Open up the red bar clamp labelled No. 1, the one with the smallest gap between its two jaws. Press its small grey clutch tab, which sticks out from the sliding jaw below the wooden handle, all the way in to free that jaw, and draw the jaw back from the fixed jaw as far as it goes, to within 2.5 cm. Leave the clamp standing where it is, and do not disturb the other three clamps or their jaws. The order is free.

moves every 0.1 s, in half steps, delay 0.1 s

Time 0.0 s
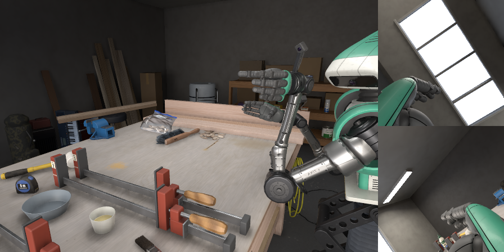C515 R569553499426495432438465570096t515488623i521606624m504606625r487607622l472604602e677626528 L537511406401490491491500600096t515512623i521394624m504394625r487393622l472396602e572601431

hold
R502492499e500498482 L500490500e525496557
R502476499e499488456 L502476499501500502500e576476643
R503458501e498472441 L504462500e587454638
R504454503e501460444 L506456504e565448573
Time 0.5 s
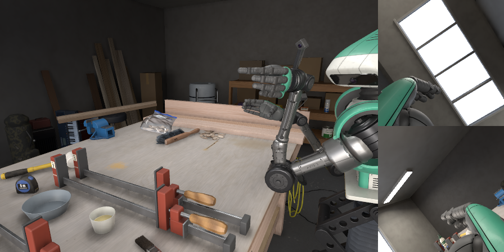C515 R569550499427495432438465570096t515488623i521606624m504606625r487607622l472604602e676626524 L537508405401490491491500600096t515512623i521394624m504394625r487393622l472396602e578598444

R502460499e508458452 L502460499e541456525
R496476497e506470457 L495478498499500498500e532470516
R496494500e504488467 Le520488515
hold
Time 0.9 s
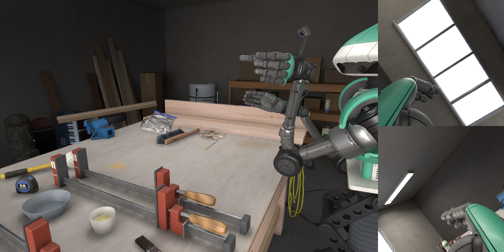C515 R569543498427495432438465570096t515488623i521606624m504606625r487607622l472604602e677618514 L538501405401490491491500600096t515512623i521394624m504394625r487393622l472396602e589589455

hold
hold
hold
Li500499500
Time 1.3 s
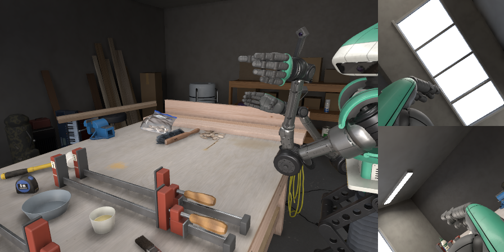C515 R569543499427495432438465570096t515488623i521606624m504606625r487607622l472604602e677618512 L537501406401490491491500600096t515512623i521394624m504394625r487393622l472396602e590589456

Lt500505498i500493497m500497498r500499500
Lt500513493i500485492m500489494r500493496l500497498
Lt501520488i500480487m500483489r500487492l499491494
Lt499519487i500481486m500483488r500484489l498483486
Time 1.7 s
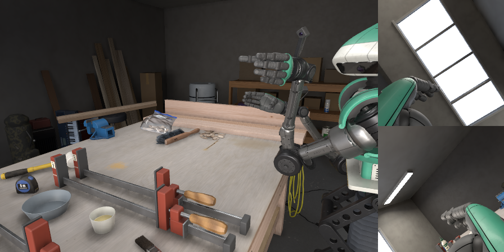C515 R569543499427495432438465570096t515488623i521606624m504606625r487607622l472604602e677618512 L537501406401490491491500600096t515520620i521387621m504388622r487390620l472395602e590589456

Lt498512490r500484488l498482483
Lt500505495i500494493m500491493
Lt500502497r500493494
Lt501501498i500499498l499498497
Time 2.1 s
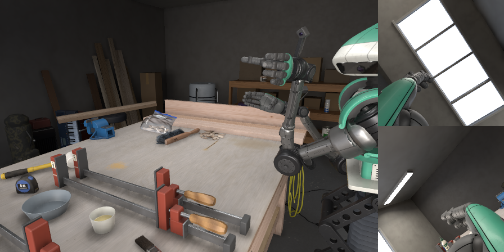C515 R569543499427495432438465570096t515488623i521606624m504606625r487607622l472604602e677618512 L537501406401490491491500600096t514535608i521371609m504373611r487373608l470377586e590589456

Lr500498498
L499496498496496502500m500500499
L495488494491490504500e497504495
L491478491483484506500l500500501e495506489
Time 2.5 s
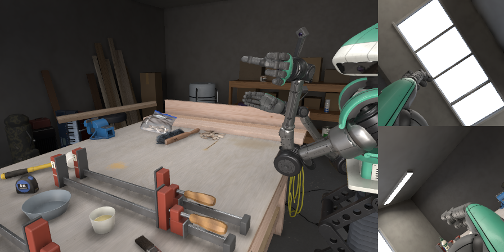C515 R569543499427495432438465570096t515488623i521606624m504606625r487607622l472604602e677618512 L537500405401489489489502599096t515536606i521371607m504370608r487369605l469375583e589589455

L487468491475478508500e492508484
L483458493465474510500e490512474
L476452501455470513500e489516468
L469448513446470513500e488518461
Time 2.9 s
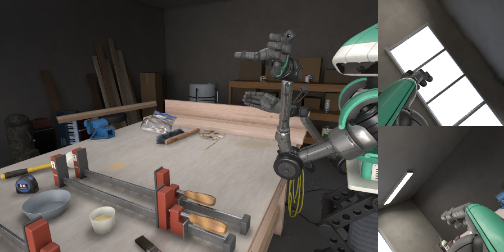C515 R569543499427495432438465570096t515488623i521606624m504606625r487607622l472604602e677618512 L534493403405480476472521594096t515536606i521370607m504370608r487369604l469375584e588591452

L458448532436472511500e488520457
L445454551427476509500l500500499e487520451
L426468572418482505500e487522446
L406490586411488496500e488520444
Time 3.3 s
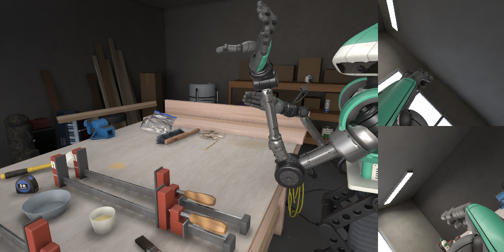C515 R569543499427495432438465570096t515488623i521606624m504606625r487607622l472604602e677618512 L525482411412461472454557568096t515536606i521370607m504370608r487369604l469376584e585594444

L388520595410494488500e490518443
L375554594410500479500e491518440
L367590587412506470500e491516440
L366620572419508462500e493512444
